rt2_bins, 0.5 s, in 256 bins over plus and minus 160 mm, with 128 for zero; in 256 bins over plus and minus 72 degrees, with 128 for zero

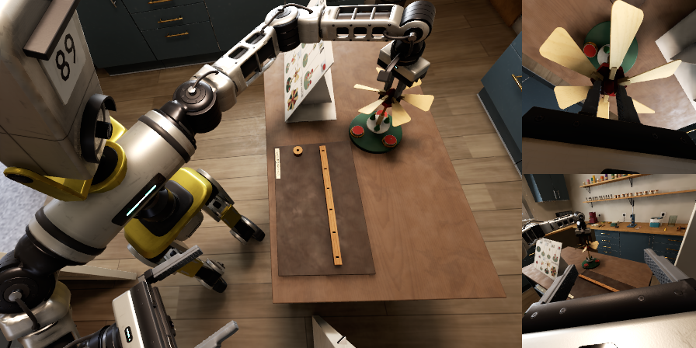R 332 -23 412, 32 94 -7, 94 -31 14, 110. L 345 645 212, 4 12 -99, -94 33 0, 26. Base. Camera 440 45 793, -37 27 -89, 78 61 -14

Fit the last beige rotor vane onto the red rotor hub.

0 128 128 128 128 128 128 0 128 128 155 128 128 128 127 128 128 128
